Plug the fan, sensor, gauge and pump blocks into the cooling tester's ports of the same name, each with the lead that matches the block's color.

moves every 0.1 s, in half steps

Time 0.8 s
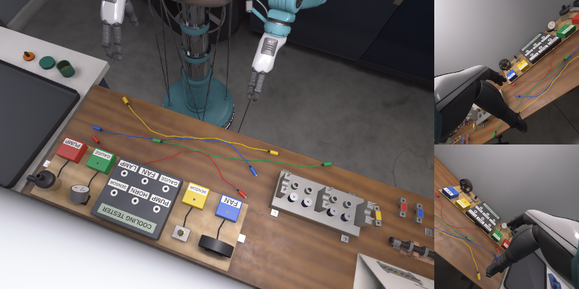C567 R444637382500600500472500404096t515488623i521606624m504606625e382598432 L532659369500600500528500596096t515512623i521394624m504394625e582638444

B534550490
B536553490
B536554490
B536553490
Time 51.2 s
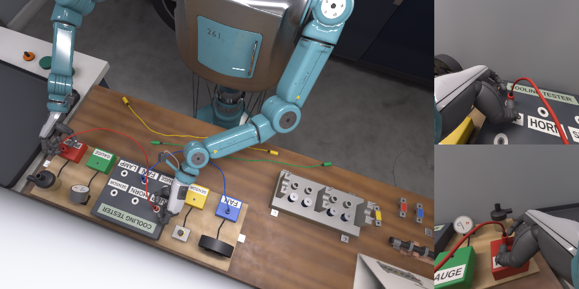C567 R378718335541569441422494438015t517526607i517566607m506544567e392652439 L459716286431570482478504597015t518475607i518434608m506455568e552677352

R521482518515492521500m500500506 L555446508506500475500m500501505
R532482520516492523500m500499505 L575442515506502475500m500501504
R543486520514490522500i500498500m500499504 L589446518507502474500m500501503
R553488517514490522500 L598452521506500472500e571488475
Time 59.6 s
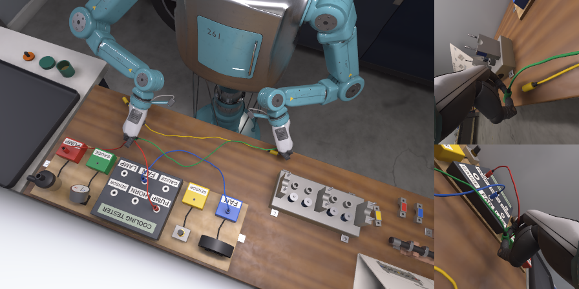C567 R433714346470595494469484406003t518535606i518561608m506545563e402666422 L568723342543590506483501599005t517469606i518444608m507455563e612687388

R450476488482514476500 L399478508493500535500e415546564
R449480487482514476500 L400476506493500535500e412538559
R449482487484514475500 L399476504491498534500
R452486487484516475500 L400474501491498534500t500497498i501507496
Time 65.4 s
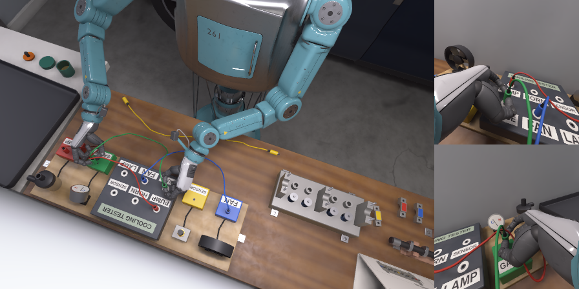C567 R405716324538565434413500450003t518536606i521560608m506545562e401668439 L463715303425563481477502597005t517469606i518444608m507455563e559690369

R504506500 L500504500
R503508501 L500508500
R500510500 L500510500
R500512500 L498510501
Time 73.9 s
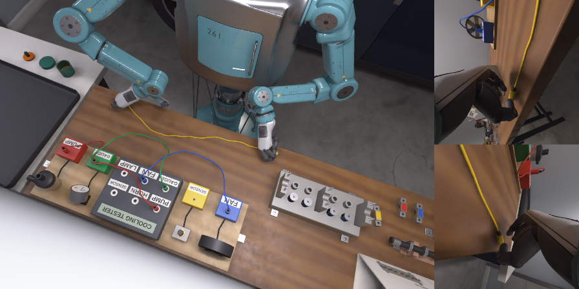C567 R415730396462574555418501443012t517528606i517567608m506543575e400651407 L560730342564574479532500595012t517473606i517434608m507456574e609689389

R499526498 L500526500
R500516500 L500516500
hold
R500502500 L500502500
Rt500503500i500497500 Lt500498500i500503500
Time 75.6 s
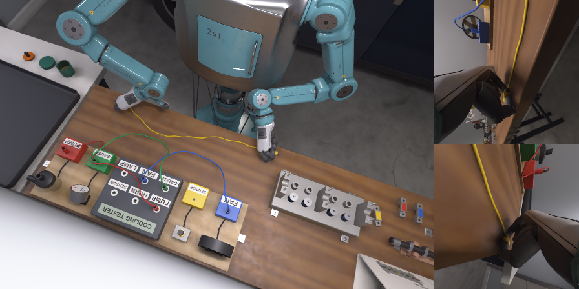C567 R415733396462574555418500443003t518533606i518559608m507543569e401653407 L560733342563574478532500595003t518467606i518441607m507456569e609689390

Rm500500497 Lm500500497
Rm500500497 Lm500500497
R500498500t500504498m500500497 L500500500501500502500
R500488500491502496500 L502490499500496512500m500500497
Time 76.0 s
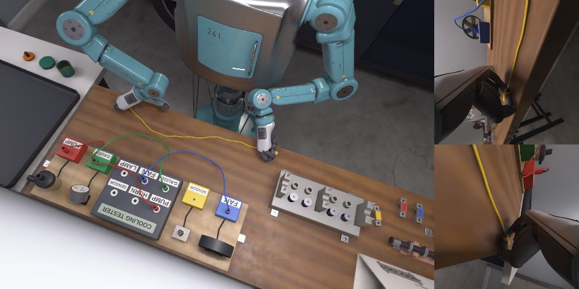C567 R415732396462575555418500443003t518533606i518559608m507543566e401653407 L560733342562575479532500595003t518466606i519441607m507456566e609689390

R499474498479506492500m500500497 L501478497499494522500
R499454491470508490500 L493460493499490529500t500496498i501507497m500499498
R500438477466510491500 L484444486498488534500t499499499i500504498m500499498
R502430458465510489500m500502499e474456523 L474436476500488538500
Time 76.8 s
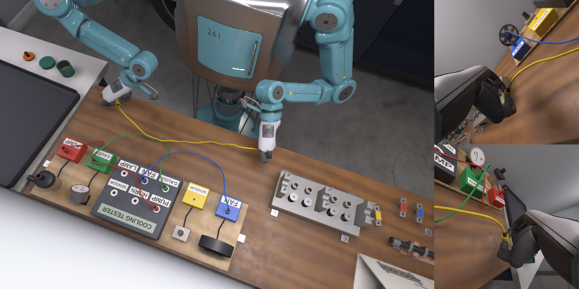C567 R417710378479596519411489456004t518533606i518559608m507545563e392639415 L548713333524596484514513598003t518467606i518441607m507455563e607689387

R504450420464510487500 L442456456500488538500
R505456417464510487500 L440462457500488538500
R507462416465510489500t500505497i501493497 L439466455500488538500t500498499e449512478
R507468413465510489500t500506497i501492496 L438470454498488539500t500497498i501506497e449510478
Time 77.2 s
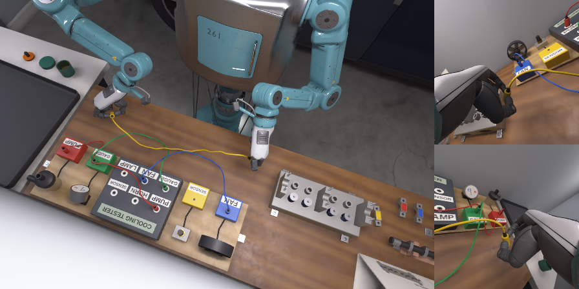C567 R418700360488599494407487466004t518533606i518559608m507545563e392636413 L534704324498599486501514599003t518467606i518441607m507455563e595693383

R506472411464510487500t500507496i502491495 L435474453497488537500t500495497i501507496e447510483
R508478410462510488500t500509496i502490495 L434480454497488537500t500494497i502508496e446508489
R507484409463510490500t500510495i502489494 L434484454498486539500t500493496i502509495e448506492
R508494408465510489500t501510495 L434490454498488539500t500492496e462500484
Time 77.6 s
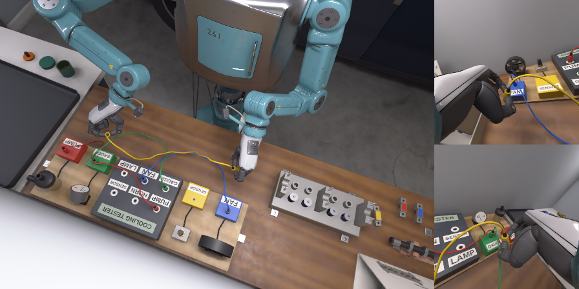C567 R420695339495595469403488477004t518533606i518559608m507545563e395637408 L519699313472595483488514598003t518467606i519441607m507455563e583695379

R508504408464510487500 L434498454500488538500e474494476
R508518410462510488500 L434508454500488538500t501490495i502512494e485492472
R507534416462510488500 L435520456498488539500e493492474
R507552428462510488500 L442536460498488539500e497496488
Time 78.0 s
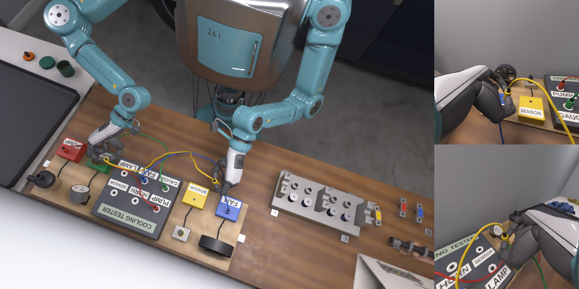C567 R422699317500582442401492489004t518533606i518559608m507545563e400643401 L502701302446582479474508596003t518466606i520442608m507455563e579693374

R506564442465508489500e534568491 L453548470497488537500e500500500
R504558465468508490500e530574510 L472546485498488534500e508502509
R500542486471508492500e522562520 L488536496498492527500e511506517
R501520497483504496500e510534515 L497518499501496516500t501492496i500510494e507504515
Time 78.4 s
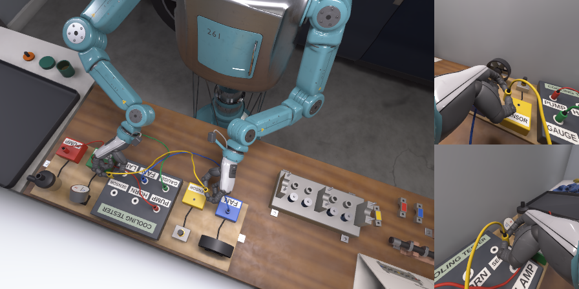C567 R422709310501568427400497495004t518533606i518559608m507545563e407656401 L496709299432569474467503594003t518466606i520442608m507455563e580694375

R501508502t500509495i502490494 Lt500494498i499507497e503502508
Rt500505497i501494496 Lt500495498
R499502503500500500500t500504498i501495497 L501502502
hold
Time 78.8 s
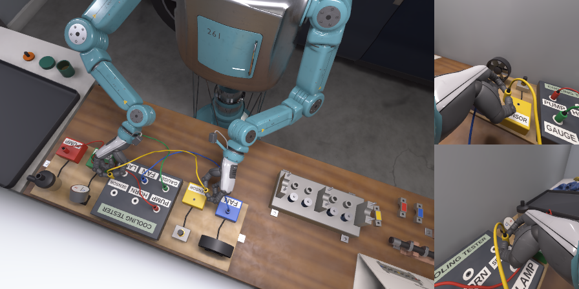C567 R422710310502567425400498496004t518533606i518559608m507545563e407658402 L496709299431567474466501594003t518467606i518441609m507455563e580694376

L500500500
hold
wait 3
R499506479e514512492 L483508492498500504500
R499514461e528524485 L465516486495498508500e481498488
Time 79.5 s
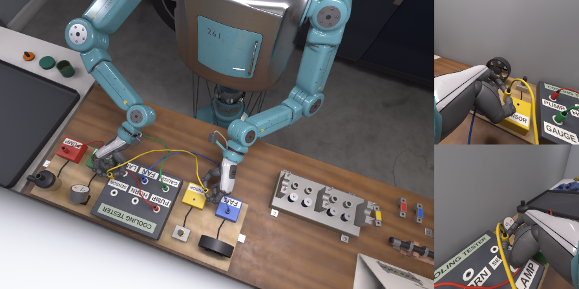C567 R422710310501567426400497496004t518533606i518559608m507545563e408659401 L496709299430567474466501594003t518467606i518441609m507455563e579694376

R501520452498500501500e538530481 L458520481495498510500e480494479
R500520455t500505497i501493496e538528481 L461522482495500510500e484492477
R501520471t500506497i502492496e530522488 L474520488e489494483
R500516488t500507496i502491495e518518496 L488516496499500503500e497496488
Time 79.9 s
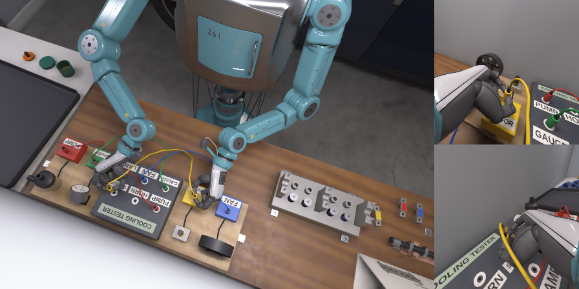C567 R422715300501566425400497496004t518533606i518559608m507545563e415664398 L487714295426561471466503594003t518467606i518441609m507455563e575693372

R500508496t500506497i501492496 L496510500e501498494
Rt500504498i501495497
R500500500
R500500500500502500500
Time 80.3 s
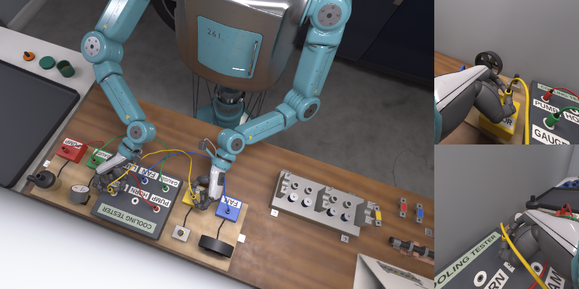C567 R422716299501566425400497496004t518533606i519559608m507545563e416665398 L486715295426561471465502594003t518467606i518441609m507455563e575692371

hold
hold
R501502502 L502502499
R501504502e504510507 L502504499
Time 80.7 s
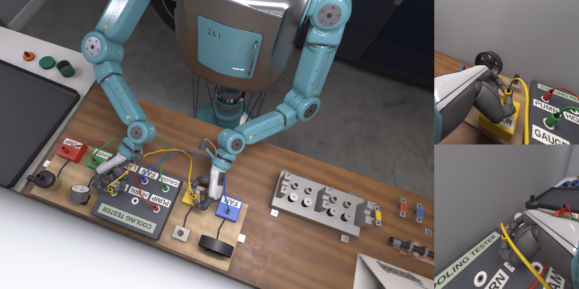C567 R422716299501566425400497497004t518533606i519559608m507545563e417666398 L486716295426561471465502594003t518467606i518441609m507455563e575692371

R501508502e508516509 L500508500
R500510500e507514507 L500510500
R500510500 L500510500
R500510500 L501512502t500494497
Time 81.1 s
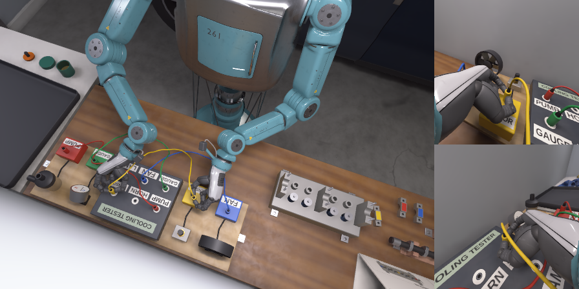C567 R422717299500566425400497497004t518533606i519559608m507545563e418668399 L486717295426560471466503594003t518467606i518442609m507455563e575693371

Ri500494497 Lt500493497i501509496
Rt500505497i500493496 L500508500t500491496i502510495
Rt500507497i501492496 Lt500490495i502511494
Rt500508496i502491495 Lt500489495i502512494
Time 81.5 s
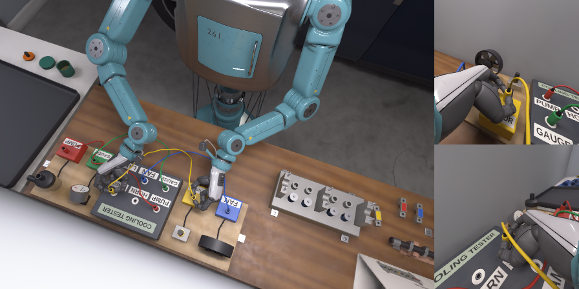C567 R422718299500566425400497497004t518533606i518559608m507545563e418668399 L486717295426560471465503594003t518467606i518442609m507455563e575693371

Rt501511495i503488494 Lt501486493i503514492
Rt501516491i503483490 L500510500500500500500t501482490i504518489
R500504500t501517491i502483489 L501514502497500499500i504518488
R499504498t502518490i501482488 L501518502t501481489
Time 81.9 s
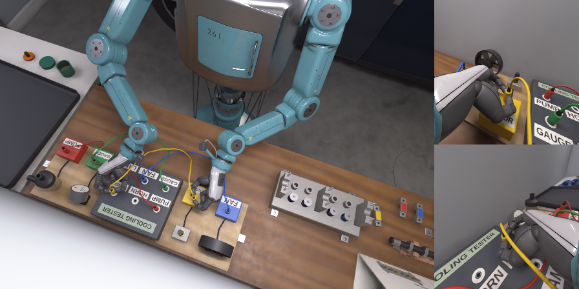C567 R423718300500566425400497497004t518533606i520558608m507545563e418668399 L486717295426560470466504594003t518467606i518442609m507455563e575693372

R499508498t502518490 L499520503499500498500
R502512499 L499524503498500497500
R503516501499500503500e512514504 L498524501i504519488
R504522500500498504500e518520506 L499524503499500498500
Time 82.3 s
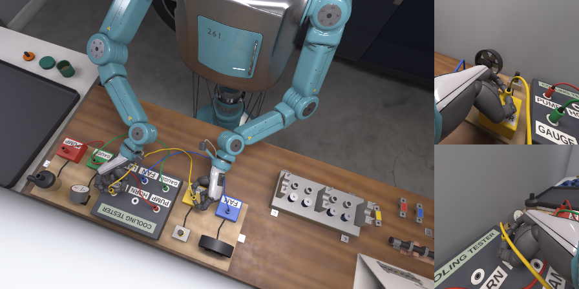C567 R422719299500566424400496497004t519533607i519558608m507545563e419669399 L486719295426559469466506594003t519467606i519442608m507455563e574693373

R504526500500498504500e518518503
R504522500502500503500e514512500
hold
hold
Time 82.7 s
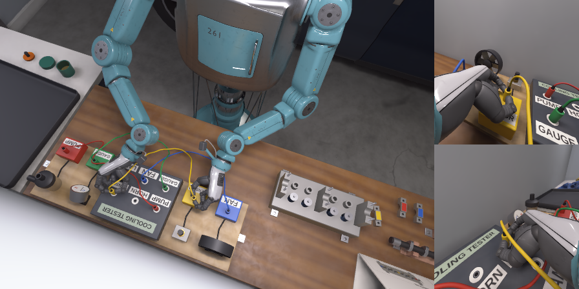C567 R422719299498565424400493497004t520533606i519559608m507545563e421671399 L486719295426559468466507594003t519466606i518442608m507455563e574693373

hold
R503508501501500494500 L500508500506498499500
R500498500501500490500 L502498499512498500500
R500496500 L502496499
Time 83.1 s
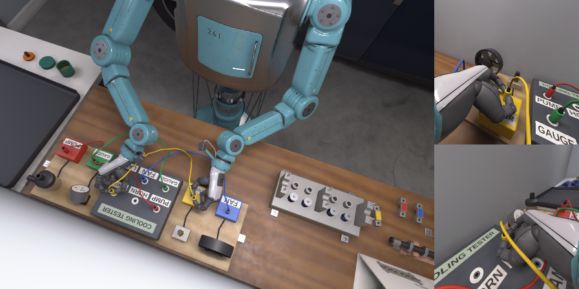C567 R422719299500566425400496497004t520533606i519558608m507545563e420671400 L486719295426560470465504594003t519467606i518442608m507455563e574693372

R500496500501500497500
Rt500515492i503485492 Lt501485491i503515490
Ri503485491 L500498500t500489494i502511493m500499499
R500500500t501518489i504483489 Lt501488494i503512493
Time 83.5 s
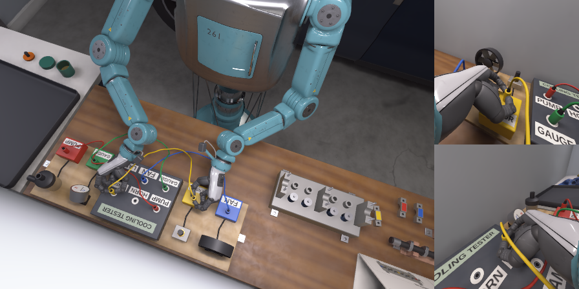C567 R422719299501566425400497497004t519533607i518558608m507545563e420671400 L486719295426561471465503594003t518467607i519442609m507455563e574693372

R500508500t501516491i504484490 L500506500t501489494i502511493
R500514500t501513493i503487492 L502514499t501493497i501507496
Rt500505498i501495498 L501510497t499498499i496502499
R500508500t500499500i500501500 L502506499t499501500i498499500
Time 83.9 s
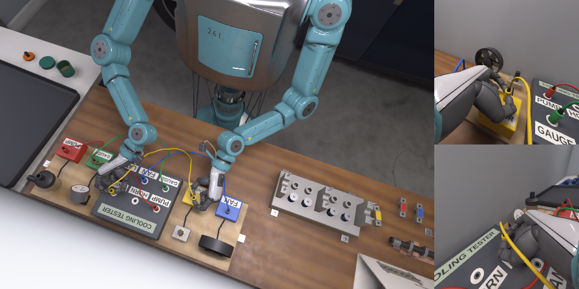C567 R422719299501565424400497497004t519533607i518558608m507545563e420671400 L486719295426560470465503594003t519467606i520442608m507454562e574693372

R500506500t500498500 L502502499t499502500i499499500
R500502500t500497500i500502500 L502500499t499503500i499498500
R499500503t500497501i500503501 Lt499503500i499497500
R499498506t499494502i499508500m500499502 L504498500t499506502i498492500m500501502
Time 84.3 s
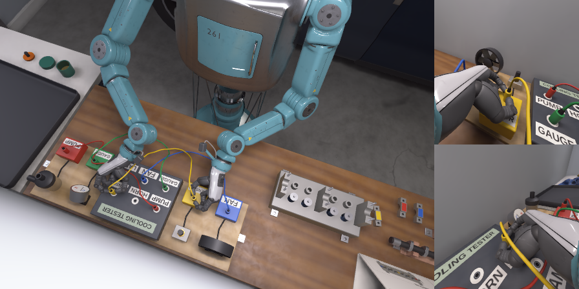C567 R422719299501566425400497497008t519530607i518560608m507545563e420671400 L486719295426561471465503594008t518470606i518440608m507454562e574693372

R498494513t499495500i499508500m500499505 L509492504t499506501i499492499m500502507
R497488521t498497499m500500506 L516484507t499503499m500502508e522498498
R492482533m500500506 L526476512t500500499i500498500m500501508e533498501
R487474543t499499499i500502499m500500506 L536468516t500501499i500498500m500500506e543498504
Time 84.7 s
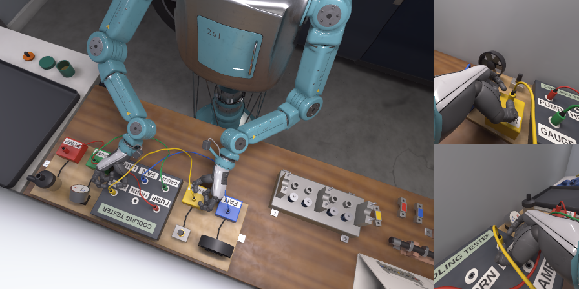C567 R422717303501566425400497497016t518526607i517568608m507545568e416671404 L489716295426561471465503594015t517475607i517432608m507457569e578693372

R484460550t499493500i499507499m500499505 L544460522t499507500i499493500e550498509
R483446553t498491500i499509499 L552454527t498509500i499491499e556496510
R491436553i499507500 L550446535i499493500m500500501e555496513
R500430557t499497500e457470536 L544442544t500503500e550494516
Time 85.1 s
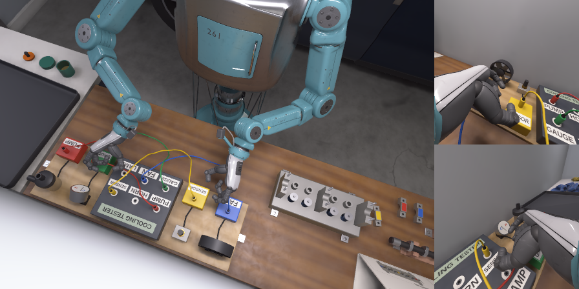C567 R418708314501566425400497497026t516519606i516575607m507544574e407667413 L499707301426561471465503594025t516481607i516425607m507456573e590692374

R510430562t500499500e463470535 L535444556e540496522
R516434568 L528448565e531500528
R521448567 L523460563e525502529
R521464560 L520470556e520502528
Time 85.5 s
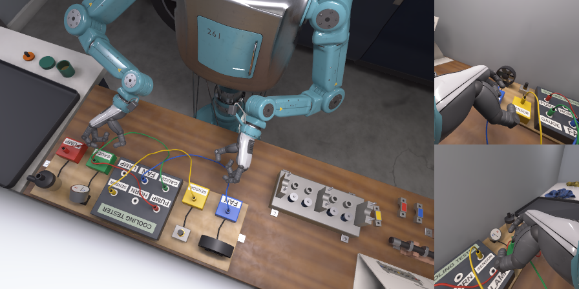C567 R421692329501566425400497496028t516517606i516577608m507544574e400662421 L507695315426561471465503594028t516483607i516423608m507457574e597692380

R516480544 L514480541e514500522
R511490529 L507490526e510500515
R506496513m500500501 L503498512
hold
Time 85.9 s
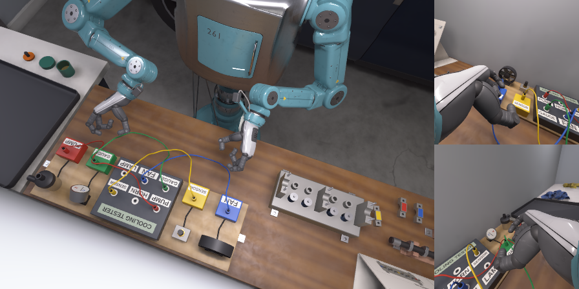C567 R424689336501566425400497496028t516517606i516577608m507544574e399661424 L509692321426561471465503594028t516483607i516423608m507457574e599692383

hold
hold
hold
hold
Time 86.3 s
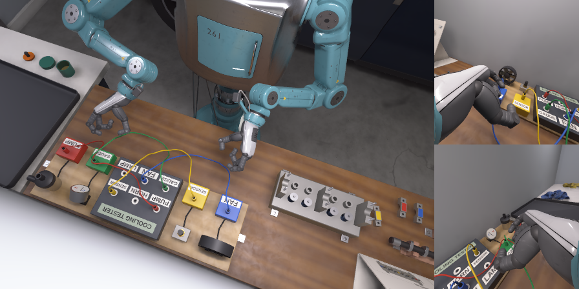C567 R424689336501566425400497497028t516517606i516577608m507544574e399661424 L509692321426561471465503594028t516483607i516423608m507457574e599692383

hold
hold
hold
hold
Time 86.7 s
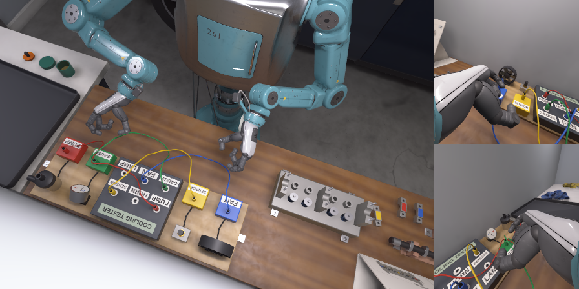C567 R424689336501566425400497497028t516517606i516577608m507544575e399661424 L509692321426561471465503594028t516483607i516423608m507457574e599692383

done
